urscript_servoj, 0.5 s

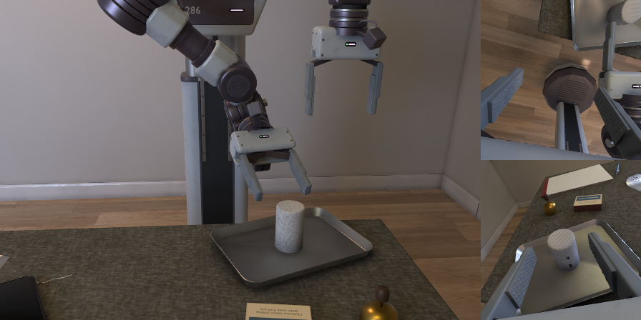R joints 79 -7 -131 92 -31 -79 -21, 572 100 89, 90 21 -38, 22 -97 0, 74. L joints 106 40 -107 114 -78 8 163, 466 219 203, 0 0 -100, 0 -100 0, 104. Torso joints 724. Camera 1214 -17 388, -93 7 -35, 7 100 0
servoj([1.3830, -0.1227, -2.2789, 1.6106, -0.5398, -1.3840, -0.3715]) # right
rq_move(73) # right
servoj([1.8519, 0.6896, -1.8760, 1.9887, -1.3699, 0.1455, 2.8522]) # left
rq_move(0) # left
set_torso([0.724])

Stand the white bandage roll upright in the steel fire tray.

servoj([1.2611, 0.0621, -1.8894, 1.8616, -0.7480, -1.5810, -0.5847]) # right
servoj([1.8513, 0.6913, -1.8767, 1.9870, -1.3693, 0.1450, 2.8486]) # left
